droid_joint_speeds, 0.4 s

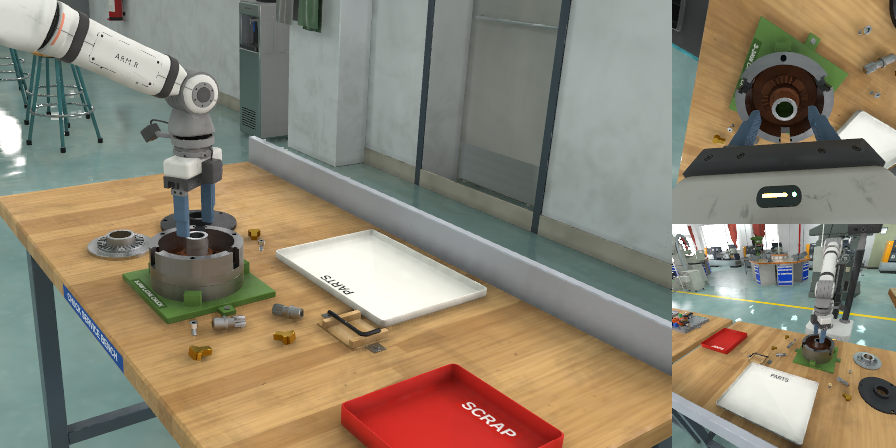R joints -10 13 103 0 63 -118, 529 80 124, 1 0 -100, 79 61 0, 68. Torso joints 347. Camera 98 -1075 580, 49 80 -35, 86 -51 4

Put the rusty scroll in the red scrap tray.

[-0.01, 0.12, 0.16, 0.00, -0.28, 0.01, 0.38, 0.000]
